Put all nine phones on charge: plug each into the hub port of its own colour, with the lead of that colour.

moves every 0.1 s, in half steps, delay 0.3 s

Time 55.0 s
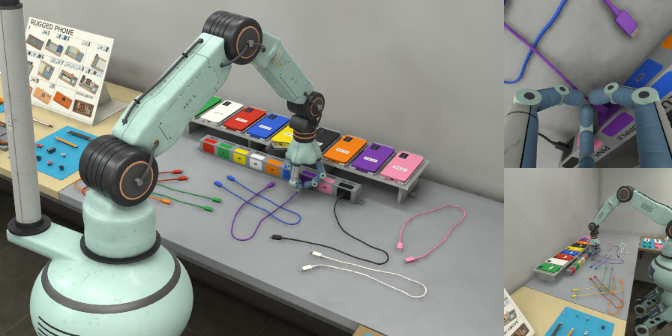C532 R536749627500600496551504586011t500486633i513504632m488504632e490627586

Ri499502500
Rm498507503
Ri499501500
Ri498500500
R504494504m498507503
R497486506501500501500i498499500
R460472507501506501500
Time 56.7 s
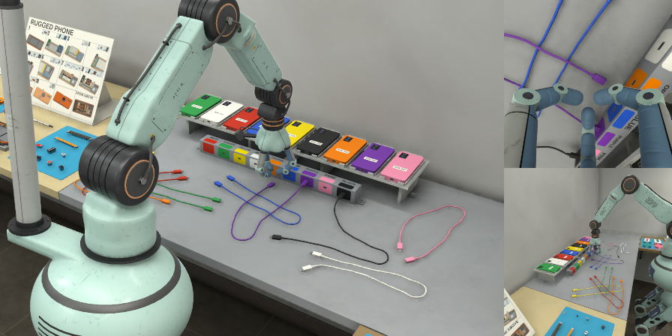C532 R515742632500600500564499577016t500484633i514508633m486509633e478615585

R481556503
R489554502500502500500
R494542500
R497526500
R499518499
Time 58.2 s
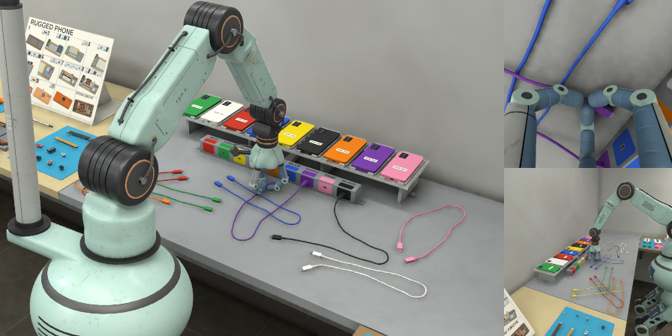C532 R511756633500600500565500576007t500485630i509504632m491504632e480623591

Ri494498497
hold
hold
R501500499
R501492499
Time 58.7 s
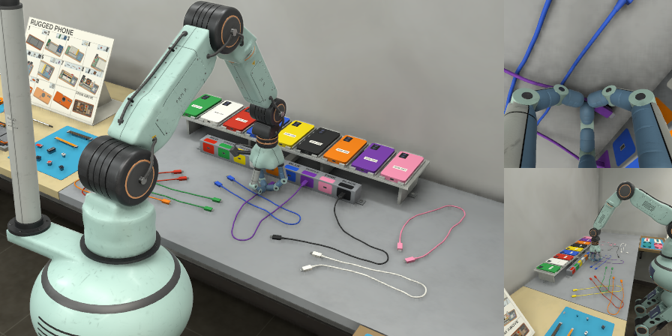C532 R511756633500600500565500576005t500486630i508503632m493503632e480623591

R503484500t500501500m505498497
R501476501t500502499i494498497
R500472500
R500472500i494498497
R500482500t500501500m506499497
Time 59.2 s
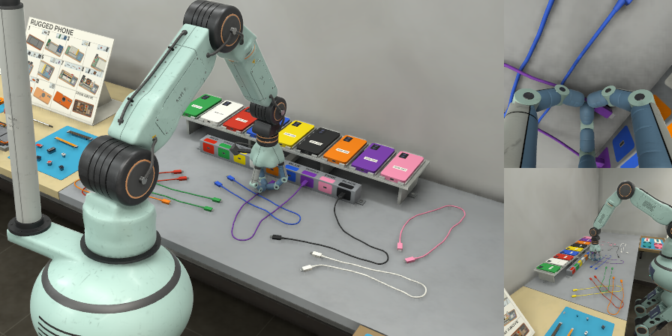C532 R511754633500600500565500576004t500486631i508503632m492503632e480622590

R500494500
hold
hold
Rt500501500
R501498499m507499497
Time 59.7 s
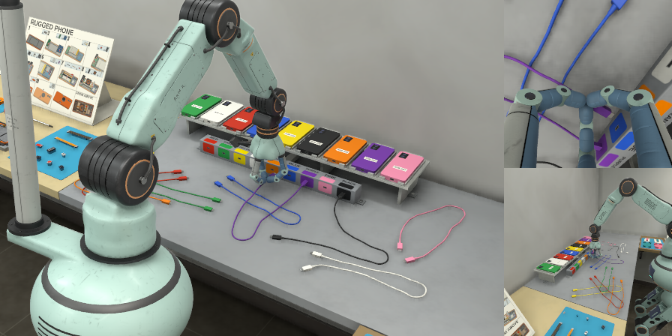C532 R511748633500600500565500576002t500488631i507502633m492502633e478618588

R514492492
R532484484499498501500i493498497
R558476471497496503500t500501500i493498496
R584468458496496501500m507499496
R592468453494494503500i493498496
R594470451494492503500
R595470450496492504500
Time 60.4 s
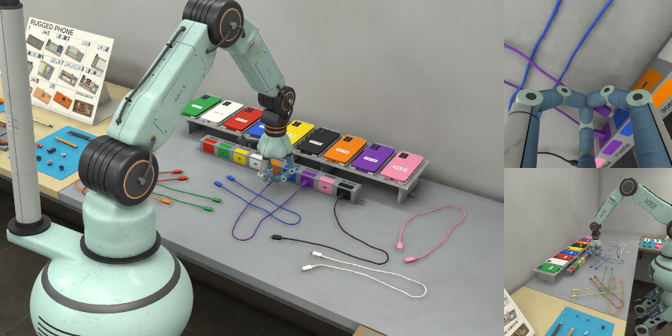C532 R519745629499600499564502577002t500489631i507502633m493501633e481618585

R592470453496492504500
R595472453493492504500
R597476457493492504500
R593486477494492503500
R586496496496494501500
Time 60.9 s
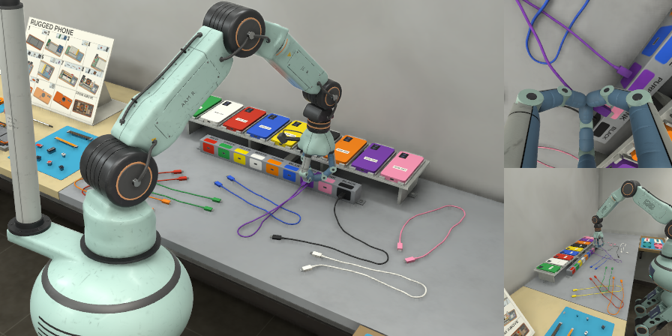C532 R544736615495600494558507581001t500489631i507502633m493501633e492620577

R557508515496496501500
R530512521
R511508515500498500500
hold
hold
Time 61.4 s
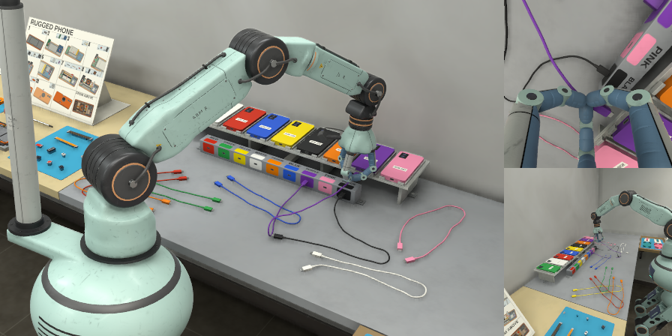C532 R567733610492599489553514584001t500489631i507502633m493501633e504635576

hold
hold
hold
R502498509500496500500
R505496514501494499500
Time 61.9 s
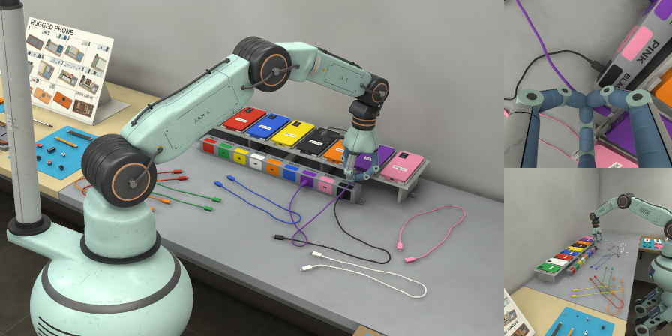C532 R569734612492599489552514584001t500489631i507502633m493501633e505638576

R507498513
R507502507
R506504503
R506504503
R504500504
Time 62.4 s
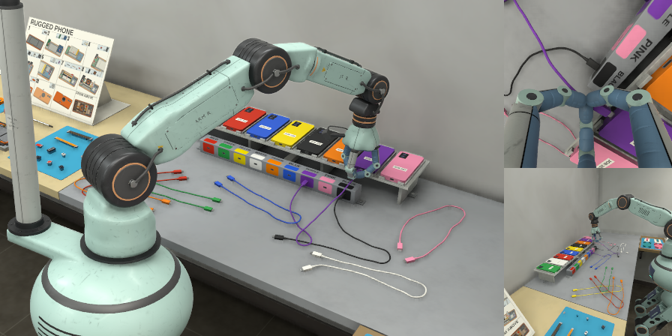C532 R570734614493599489550513586001t500489631i507502633m493501633e505640577

R504498507
R505498509m508500496
R505500509t500502499
hold
R502500509
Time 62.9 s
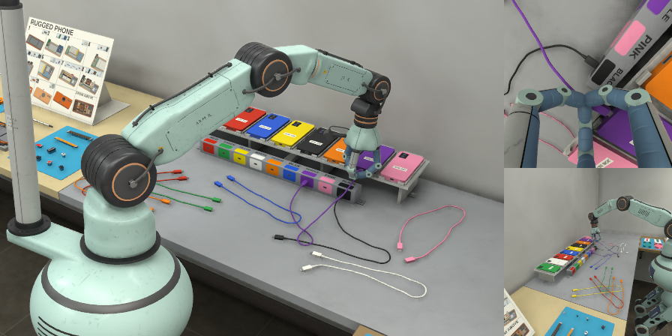C532 R571734615493599489550513586002t500488631i507499633m492500633e506642578

Ri492501496
hold
Rm508501496
R504498510
R505498512
R505500514
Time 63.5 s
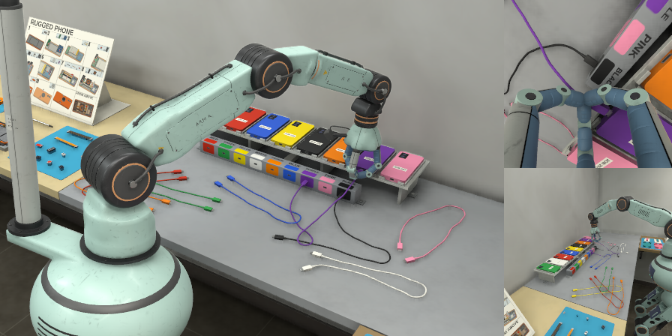C532 R571734615493599489550513586002t500488632i507498633m492499633e506643578

R506500516
R508498517
R508498517
hold
R505500517
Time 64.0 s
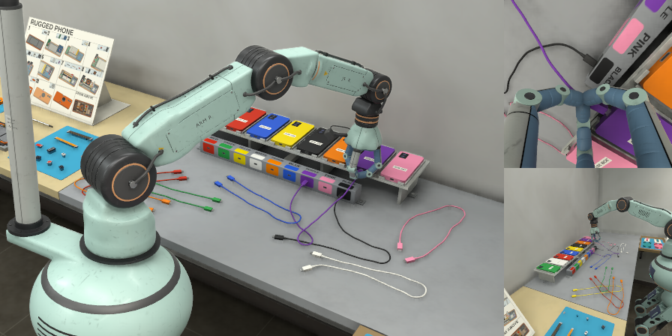C532 R571734616493599489550513586004t500487632i507496633m492497633e507644578

Rt500505498m509503495
Rt500506497i491503495m510503494
Ri490503494m511502493
Rt500507497i489502494m512502493
R500500508t500508496i489502493m512502492
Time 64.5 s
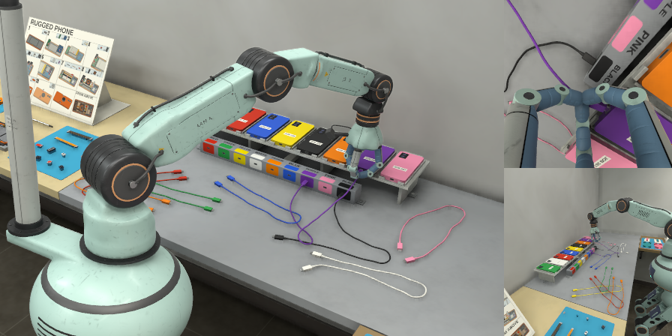C532 R572734616493599489550513586005t500486632i507496633m491496634e507645578

R496500504i489500493m512500492
R496498504t500505497i493502495m508501494
Rt500501499i500506497m501506497
Rt500499500i505509499m496508499
Rt500498501i506509500m495509500
Ri506508501m496509500
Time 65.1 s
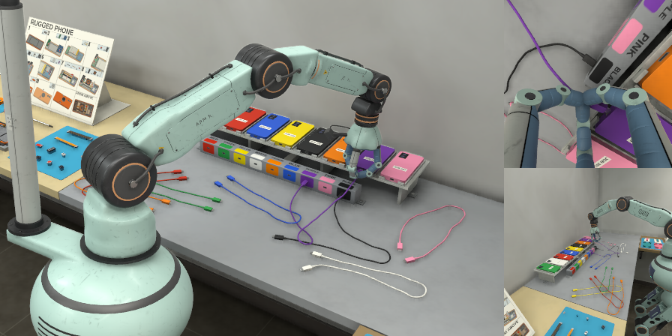C532 R571734616493599489550513586004t500487632i507497633m492497633e506643578

Rt500499501i502506501m497507500
Ri500502501
Rm502506499
Ri499499500m504505499
Rm505505499
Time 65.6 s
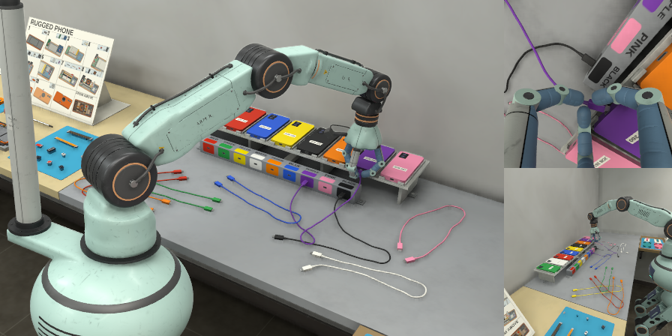C532 R571734616493599489550513586015t500486633i514507632m484504633e506643578

Rm506505499
Rm507505499
Rm508505499
Rm509506499
Rm509506498
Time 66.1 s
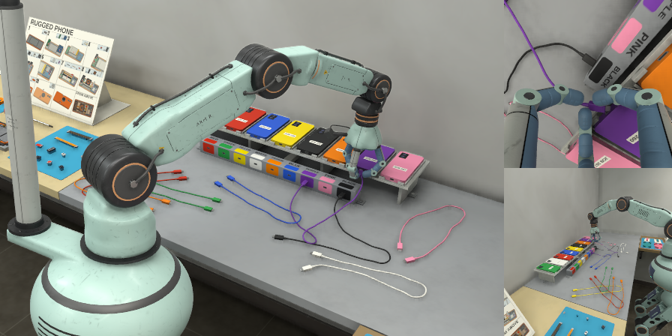C532 R571734616493599489550513586016t500485633i513507633m483506633e506643578

R498500504m509507498
Rm509507497
Rm509507497
Rm509508497
hold
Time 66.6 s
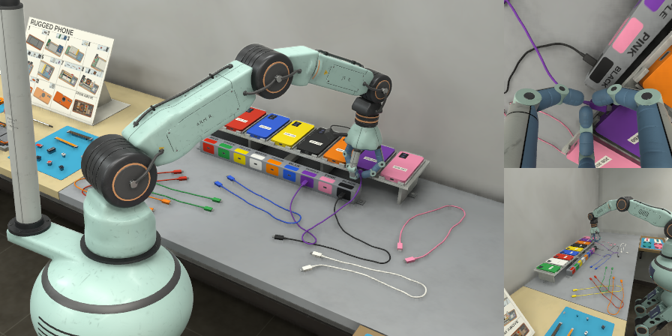C532 R571734616493599489550513585014t500485633i512507633m485506634e507643578

Rm509508497
Rm509509497
Rm509509496
R500500506503498497500
R498502504507498493500m508510496
